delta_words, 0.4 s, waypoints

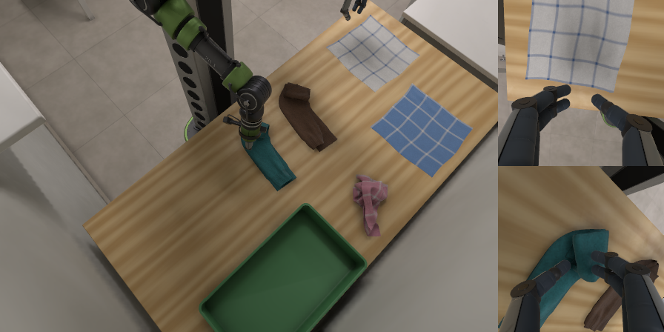R 18 914 438, 7 95 30, 20 -31 93, 30, tips 0 -24 145, 12 23 146, -12 23 146. L 379 846 884, 19 98 -9, -73 8 -68, 30, tips 0 24 145, 12 -23 146, -12 -23 146. Base. Camera 1750, 1 94 33, 100 -1 0

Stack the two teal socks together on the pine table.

R right 4 down 28 away 1 tipaway 1 open 1t500500500i500500500m500500500 L right 0 close 1t500500500i500500500m500500500 B500500500
